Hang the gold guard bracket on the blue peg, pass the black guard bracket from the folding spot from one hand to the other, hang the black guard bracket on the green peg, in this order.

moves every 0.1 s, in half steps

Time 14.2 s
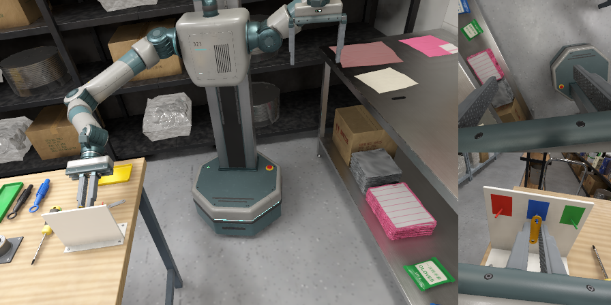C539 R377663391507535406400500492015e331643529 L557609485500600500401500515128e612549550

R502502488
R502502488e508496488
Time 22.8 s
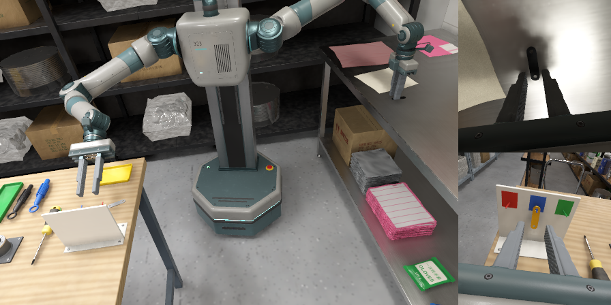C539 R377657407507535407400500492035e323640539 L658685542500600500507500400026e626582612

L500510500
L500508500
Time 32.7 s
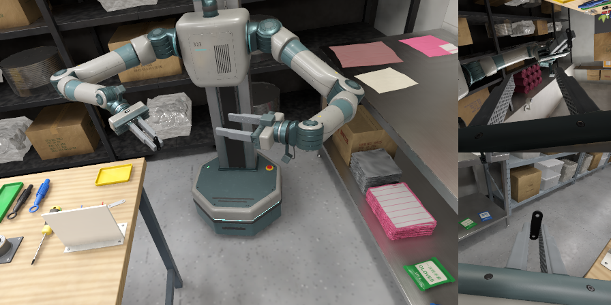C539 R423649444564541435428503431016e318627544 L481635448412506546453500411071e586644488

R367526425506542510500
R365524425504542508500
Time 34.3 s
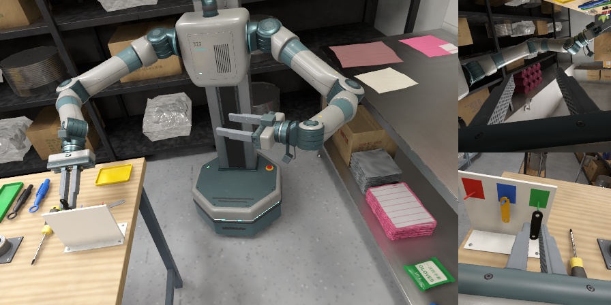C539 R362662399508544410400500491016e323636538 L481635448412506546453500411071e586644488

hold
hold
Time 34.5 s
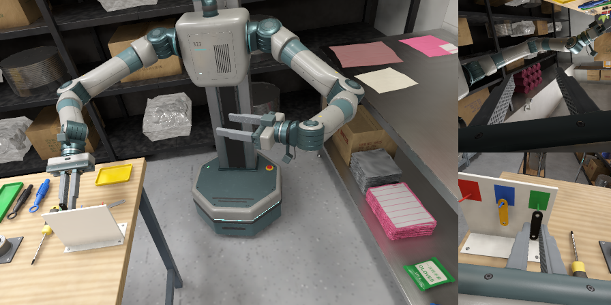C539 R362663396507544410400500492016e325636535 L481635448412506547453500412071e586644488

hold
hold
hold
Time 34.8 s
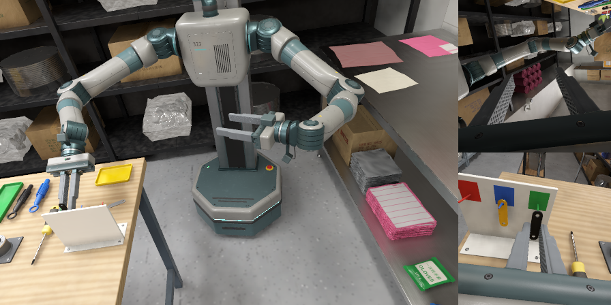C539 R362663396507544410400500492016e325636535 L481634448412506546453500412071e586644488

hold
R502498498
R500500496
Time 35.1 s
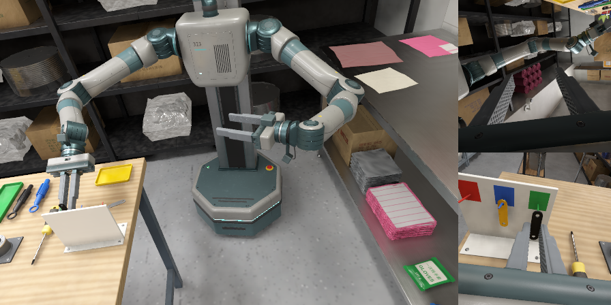C539 R362663395507544410400500492016e325636535 L481635448412506547453500412071e586644488

R500502492
R500502490
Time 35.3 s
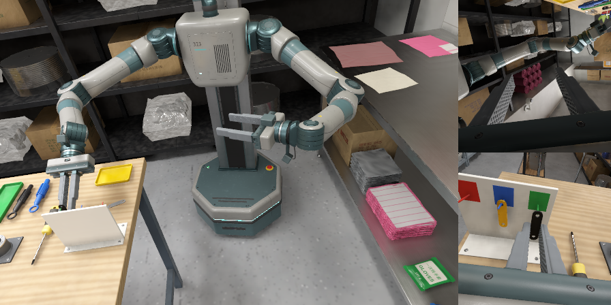C539 R362664395507544410400500492016e325636534 L481635448412506546453500412071e586644488

R502502488
R502500488
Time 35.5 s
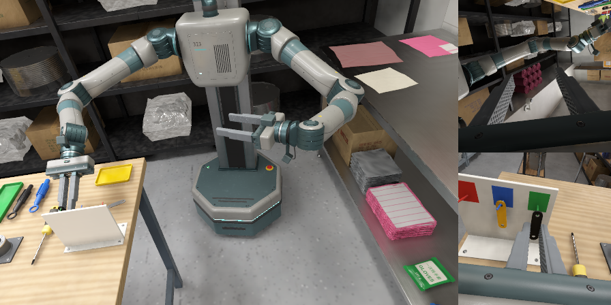C539 R362664393507544410400500492016e326637534 L481635448412506547453500412071e586644488

R502500488
R502500488
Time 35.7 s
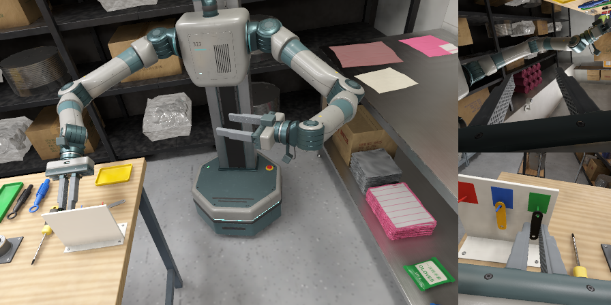C539 R362664392507544410400500492016e327637533 L481635448412506547453500412071e586644488

R502502488
R502502486
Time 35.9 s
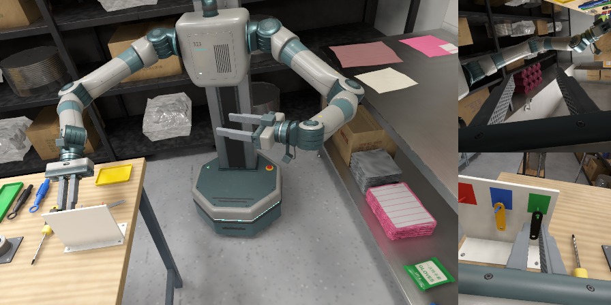C539 R362665391507544410400500492016e327637532 L481635448412506547453500412071e586644488

R502502486
R500502488
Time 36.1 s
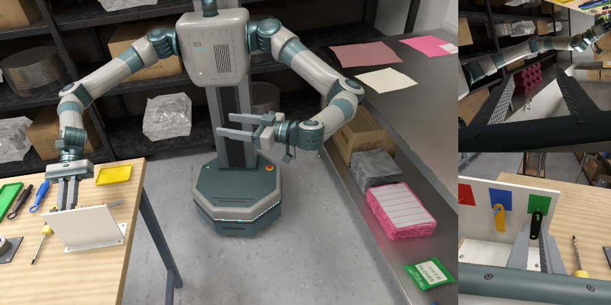C539 R363665390507544410400500492016e328637531 L481635448412506547453500412071e586644488

R500500492
R500500496
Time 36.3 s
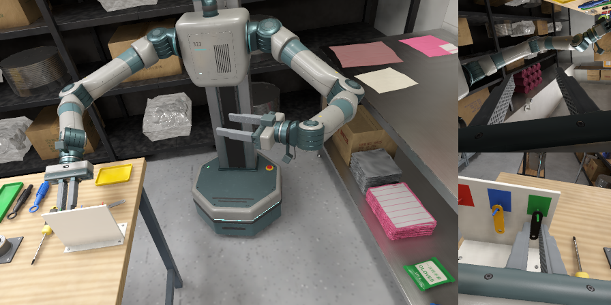C539 R363666389507544410400500492016e329637530 L481635448412506547453500412071e586644488

hold
R502498500
hold
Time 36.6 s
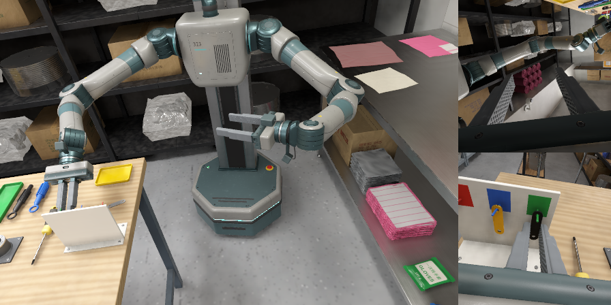C539 R363666389507544410400500492016e329637530 L481634448412506547453500412071e586644488

hold
R502496502500500500517
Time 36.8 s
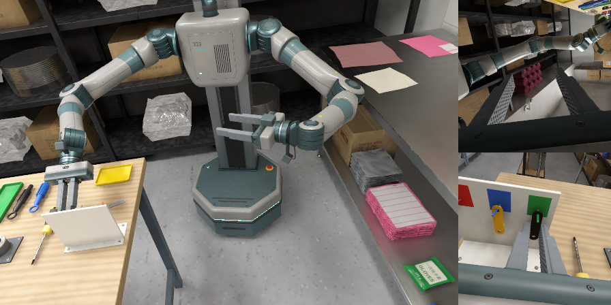C539 R363666389507544410400500492016e329637530 L481635448412506547453500412071e586644488

hold
hold
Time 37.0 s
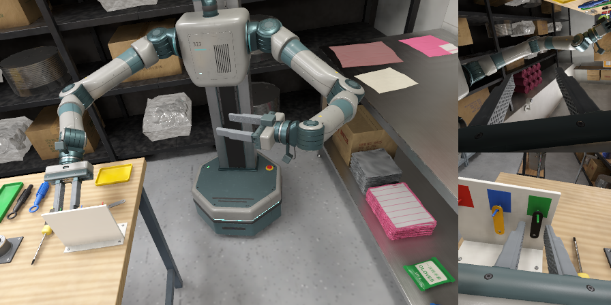C539 R363666389507544410400500492033e329637529 L481635448412506547453500412071e586644488

hold
R500496514
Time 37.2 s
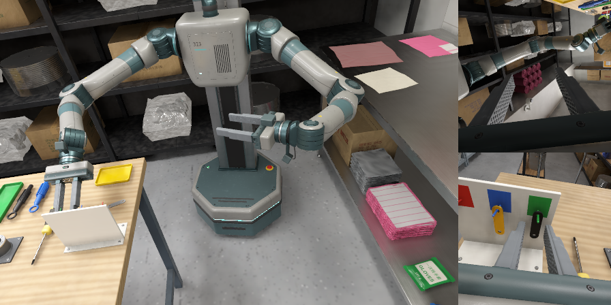C539 R363666389507544410400500492033e329637529 L481635448412506547453500412071e586644488

R497492534
R495484560500500500514e469492541
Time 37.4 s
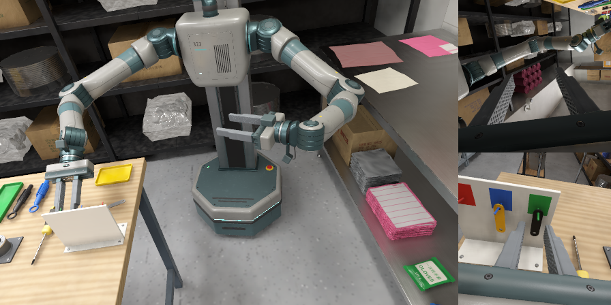C539 R363665391507544410400500492033e328637531 L481635448412506547453500412071e586644488

R494474584e457488561
R494464600500500500522e451482573
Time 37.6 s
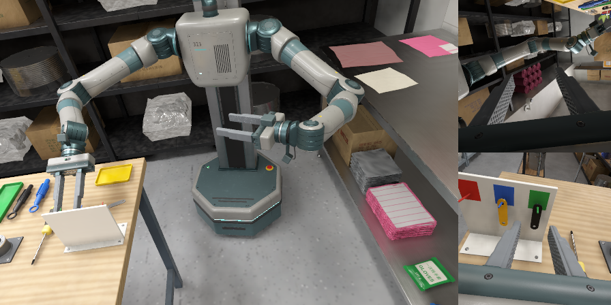C539 R362663398507544410400500492060e325636535 L481635448412506547453500412071e586644488

R494458610e450480579
R494458604500500500507e454476577
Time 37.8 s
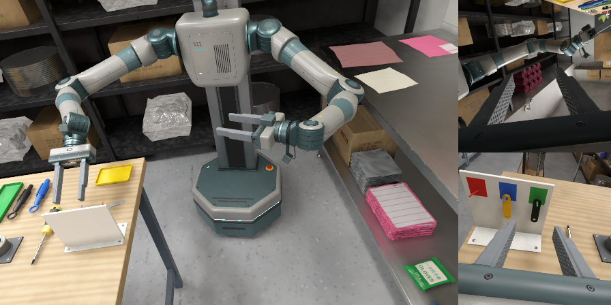C539 R361660406507544410400500493070e320635542 L481634448412506547453500412071e586644488

R496464590e465482565
R497472564e477484544
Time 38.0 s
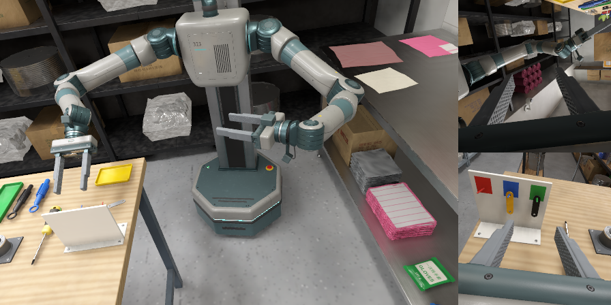C539 R361657413507544410400500493070e317633548 L481634448412506547453500412071e586644488

R499484536500498500500
hold
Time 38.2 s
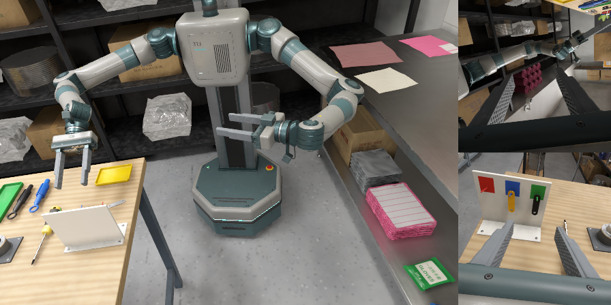C539 R360656416507544410400500492070e315632551 L481634448412506547453500412071e586644488

hold
R502496504
hold
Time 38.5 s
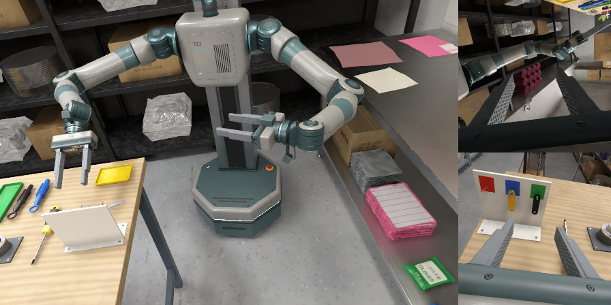C539 R360656416507544410400500492070e315632551 L481635448412506547453500412071e586644488

hold
hold
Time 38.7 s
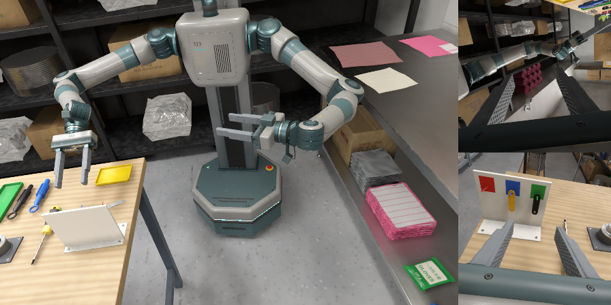C539 R360656416507544410400500492070e315632551 L481634448412506547453500412071e586644488

R502498502
hold
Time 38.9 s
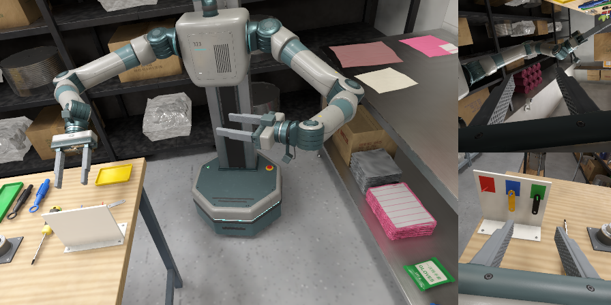C539 R360656416507544410400500492070e315632551 L481635448412506547453500412071e586644488

hold
hold
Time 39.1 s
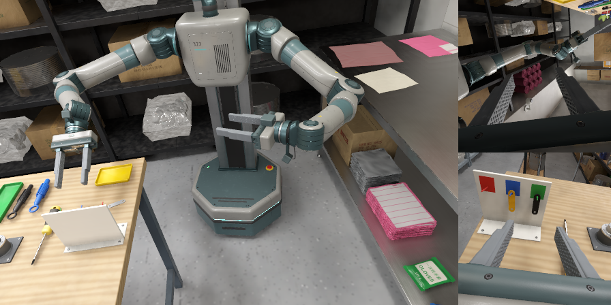C539 R360656416507544410400500492070e315632551 L481635448412506547453500412071e586644488

hold
hold
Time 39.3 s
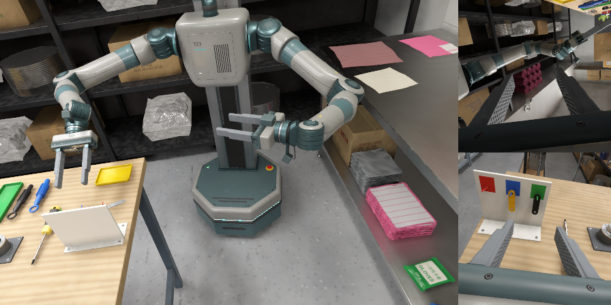C539 R360656416507544410400500492070e315632551 L481635448412506547453500412071e586644488

done
